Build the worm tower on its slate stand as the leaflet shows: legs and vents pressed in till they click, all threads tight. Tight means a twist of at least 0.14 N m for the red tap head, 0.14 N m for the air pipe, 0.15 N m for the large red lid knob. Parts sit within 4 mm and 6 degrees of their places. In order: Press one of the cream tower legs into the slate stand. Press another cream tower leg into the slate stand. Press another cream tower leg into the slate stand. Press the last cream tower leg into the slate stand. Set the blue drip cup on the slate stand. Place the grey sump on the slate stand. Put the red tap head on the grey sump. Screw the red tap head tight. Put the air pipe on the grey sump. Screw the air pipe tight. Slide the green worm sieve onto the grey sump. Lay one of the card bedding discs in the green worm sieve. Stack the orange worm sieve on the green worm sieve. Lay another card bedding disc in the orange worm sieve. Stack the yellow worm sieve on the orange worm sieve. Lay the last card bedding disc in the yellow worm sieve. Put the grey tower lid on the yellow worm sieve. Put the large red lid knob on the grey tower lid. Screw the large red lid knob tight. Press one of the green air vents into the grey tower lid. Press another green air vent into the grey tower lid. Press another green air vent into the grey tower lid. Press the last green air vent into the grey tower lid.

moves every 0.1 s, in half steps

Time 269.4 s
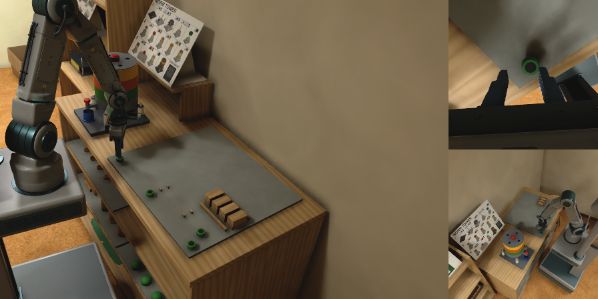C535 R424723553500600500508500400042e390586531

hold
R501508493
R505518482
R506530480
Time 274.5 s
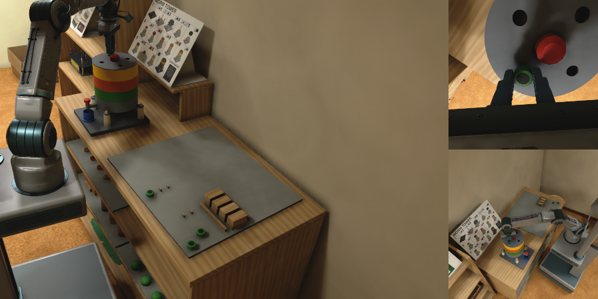C535 R397663645500600500486500401026e374603560

R492506501
R496508500501500502500
R497510499
R500510500
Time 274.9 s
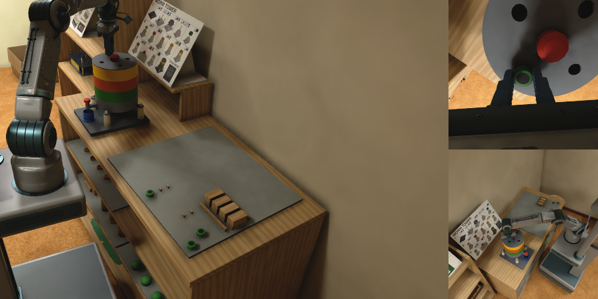C535 R396664645500600500486500401026e373603560

R500512500
R500512500
R499512498
R499512498
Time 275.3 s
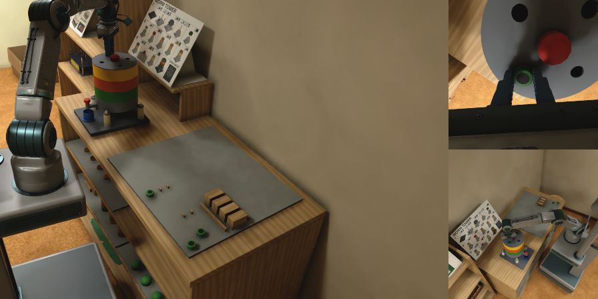C535 R396666645500600501486501401026e373603560

R499518498
R499522498
R499526498
R499528498496500500500
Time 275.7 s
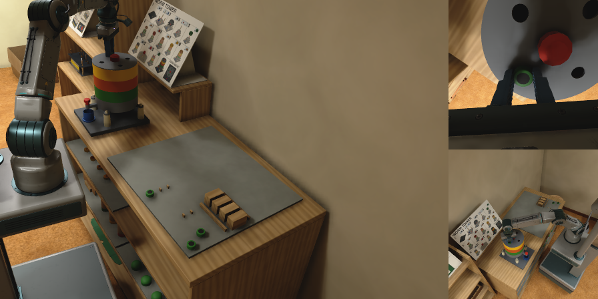C535 R396666645500600502486502401026e373603559

R501502502500500500500
R500500500498500501500
R500502500498500501500
hold
hold
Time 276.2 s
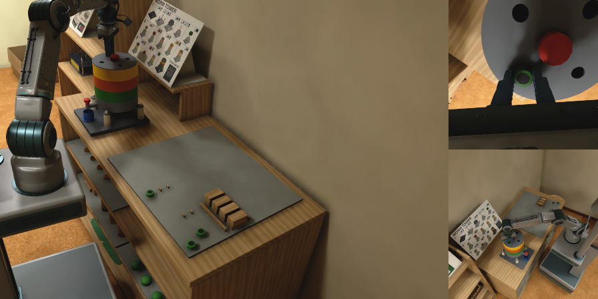C535 R396666645500600502486502401026e373603559

hold
R498498496496500500500
R498494496
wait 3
R499498498
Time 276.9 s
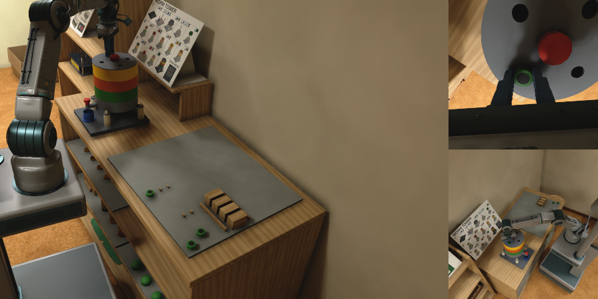C535 R396666645500600500486500401026e373603560

R500500500500500500516
R500502500
hold
hold
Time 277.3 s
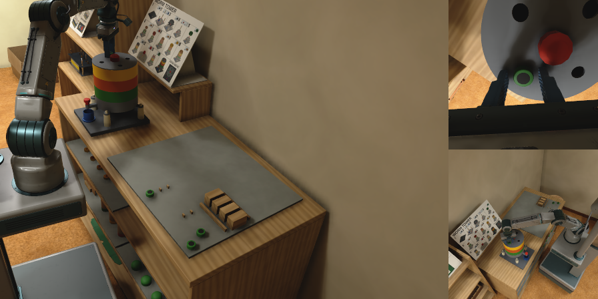C535 R396666645500600500486500401042e373604560

R501496497
R501470497
R503440492
R513422470500496500500
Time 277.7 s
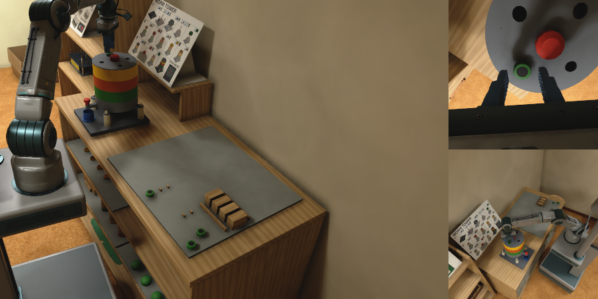C535 R396659644500600500486500401042e374603559

R525424443500492500500
R539450415500488500500
R546484401500484500500
R550514395498484501500
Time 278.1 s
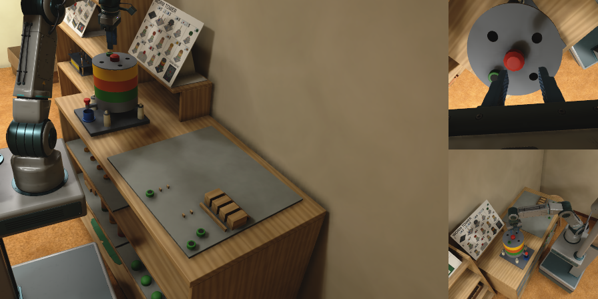C535 R404651627500600501496501400042e375592546

R548530396498484501500
R547540398498486501500
R545546399500486500500
R546550401499486498500
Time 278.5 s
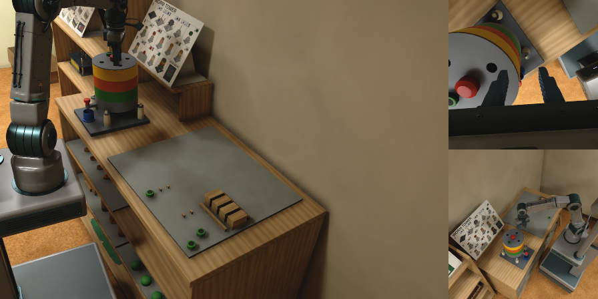C535 R413660606499600500506501400042e378584529

R547554403499486498500
R546556406499486498500
R546556406500486500500
R543556404498486501500
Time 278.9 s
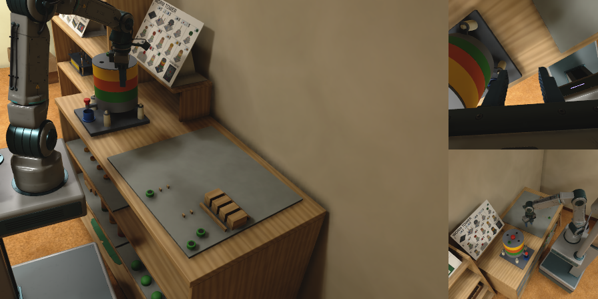C535 R423671587500600501516501401042e380580518

R543556404498486501500
R544558406500486500500
R544558406500486500500
R543558404499486498500
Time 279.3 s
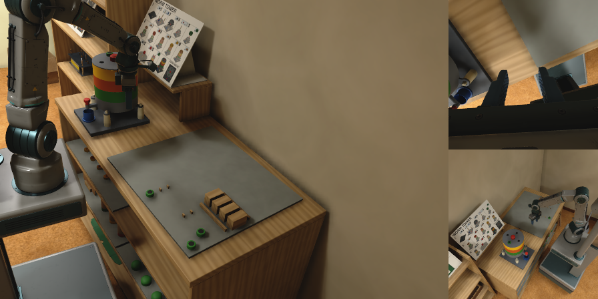C535 R431683568499600500526500403042e382579511

R544558406499486498500
R545556404499486498500
R546556406498486501500
R544558406500486500500
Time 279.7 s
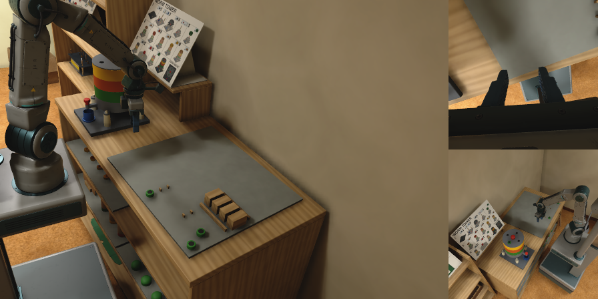C535 R440694548499600500536500407042e385579509

R544558406500486500500e525506522
R543558404499486498500
R544558406497486499500
R546558406499486498500
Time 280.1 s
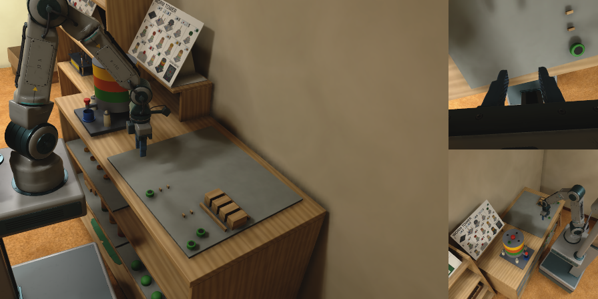C535 R449706529499600500544500410042e392581514

R546558406500486500500
R545558404499486498500
R543558409499486498500
R533554426499488498500
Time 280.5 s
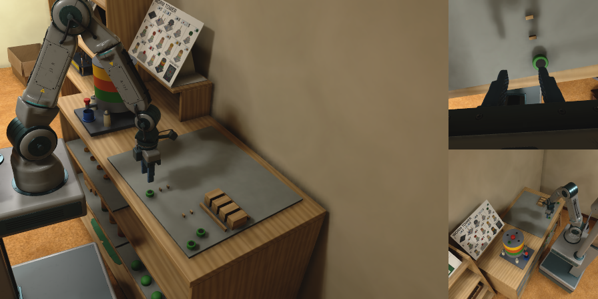C535 R457718510500600500553500415042e407585516

R522546451500492500500
R511528475
hold
hold
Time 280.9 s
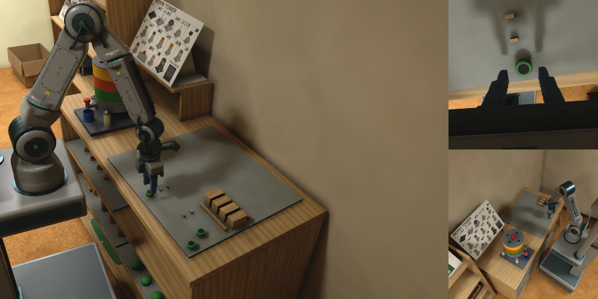C535 R459723506500600500555500416042e415589515

hold
hold
R502514499
R502528499
R502534499
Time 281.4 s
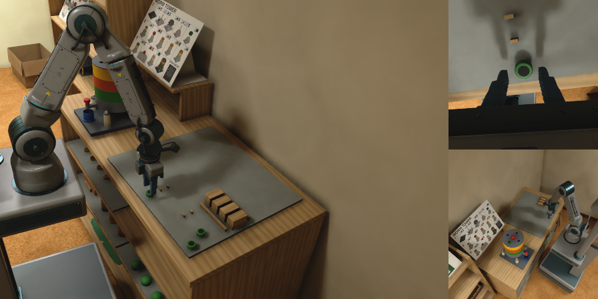C535 R459726506500600500555500416042e418590515

R500528500
R498518501
hold
hold
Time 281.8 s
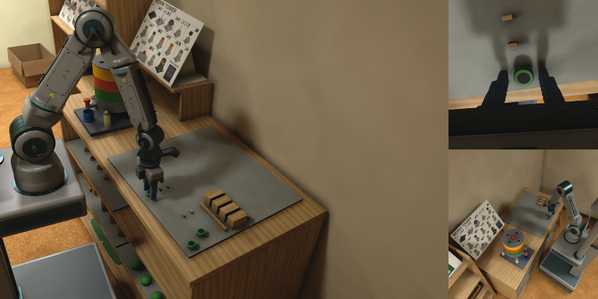C535 R459730506500600500555500416042e422592515

R500498500500500500472
hold
hold
hold
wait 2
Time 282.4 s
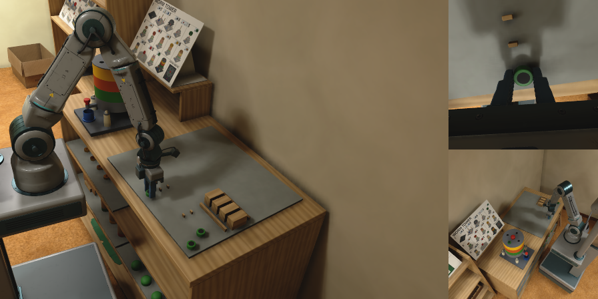C535 R459730506500600500555500416026e421592515

R499472507
R494444520
R485428550
R477432578
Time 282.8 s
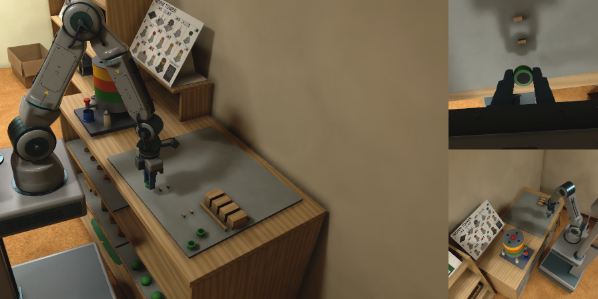C535 R458721510500600500555500416026e412587516

R472436595
R467438600e423478510
R468442601
R468442601
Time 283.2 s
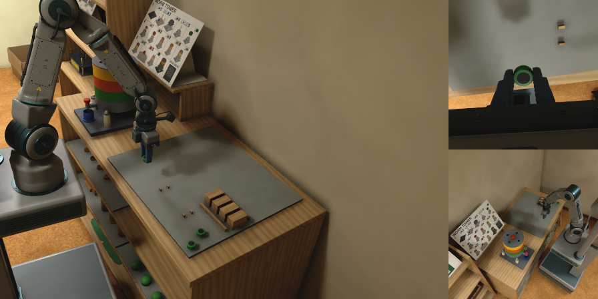C535 R452708530500600500555500416026e396583518

R470442601
R470442601
R470442601
R468442601
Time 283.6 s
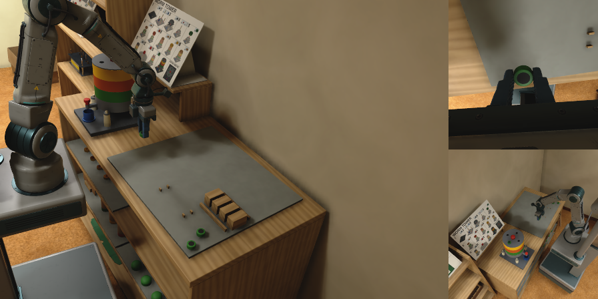C535 R446696551500600500555500416026e388581517

R468442601
R470442601
R470442601
R470442601
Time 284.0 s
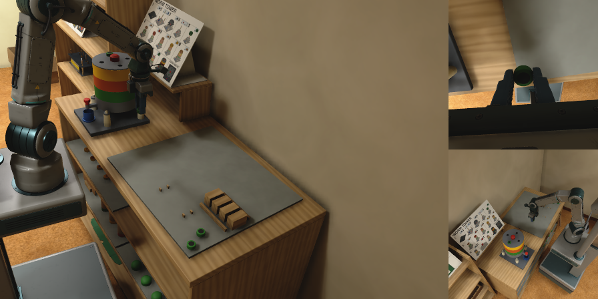C535 R440684571500600500555500416026e385581519

R470442601
R468442601
R468442601
R470444601e490518552
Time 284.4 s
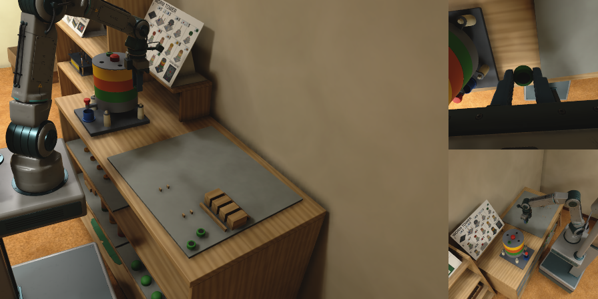C535 R434672592500600500555500416026e384583526

R470444601e490522557
R470444601e494526560
R470444601e497532563
R471448602
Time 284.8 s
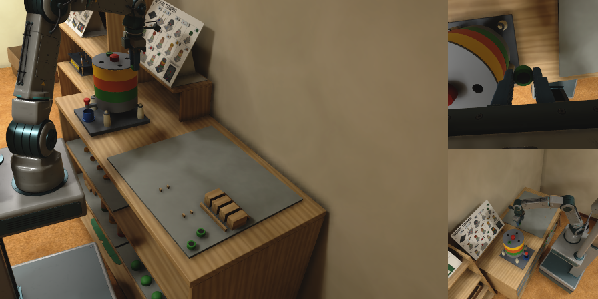C535 R428661612500600499555500416026e382588539

R468454606
R469466608
R469488608
R473514602
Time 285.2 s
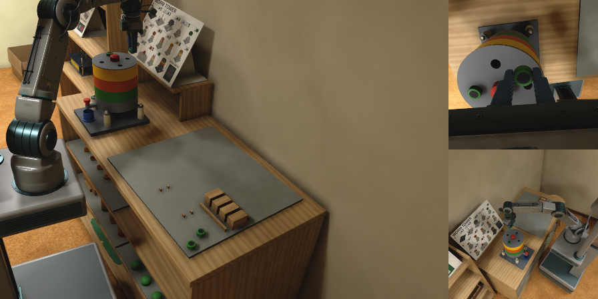C535 R422653634500600499555499416026e384600555

R481542572
R491554539
R499538512
hold
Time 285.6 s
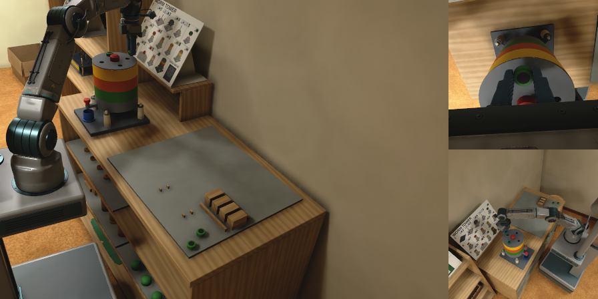C535 R419662644500600500555500416026e385608563

hold
hold
hold
R499500498
R497500497
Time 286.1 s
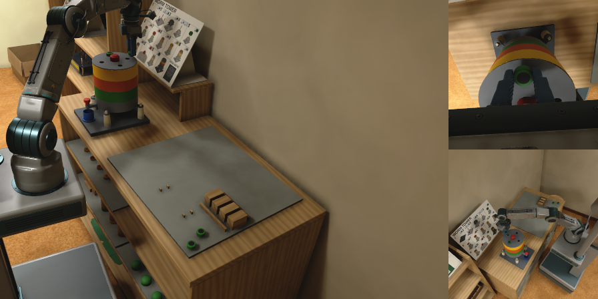C535 R419662644500600500555500416026e385607563

R493500494
R490500493
R490500493
R490502493
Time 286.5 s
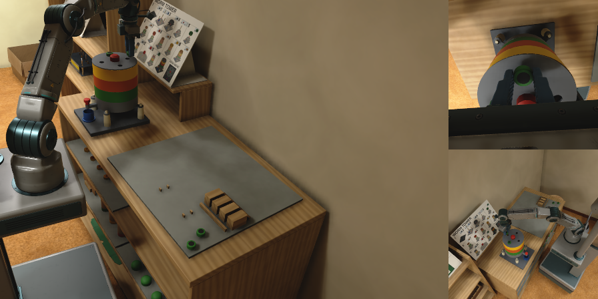C535 R417662643500600500555500416026e383606562

R490504493
R491502495
R491502495
R494506496
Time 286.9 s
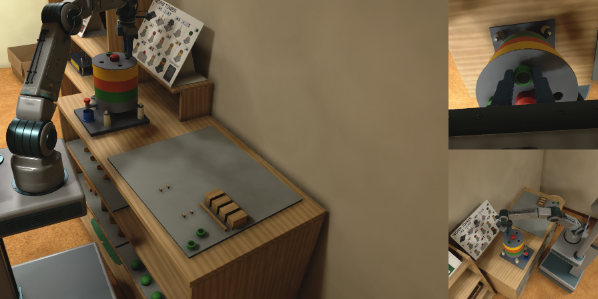C535 R416663642500600500555500416026e382604561

R497508497
R499510498
R499510498
R500510500
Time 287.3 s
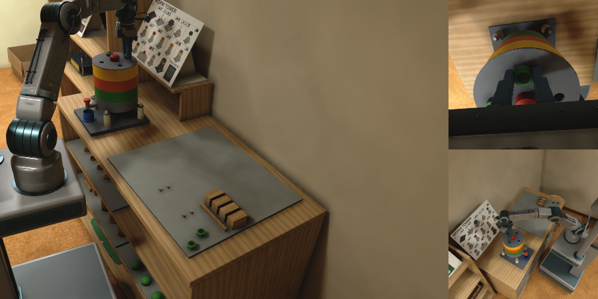C535 R415665642500600500555500416026e382604560

R500510500
R500512500
R499512498
R499516498
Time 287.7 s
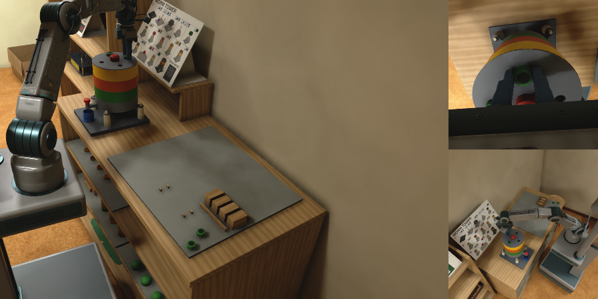C535 R415666642500600500555500416026e381604560

R500520500
R500524500
R499526498
hold
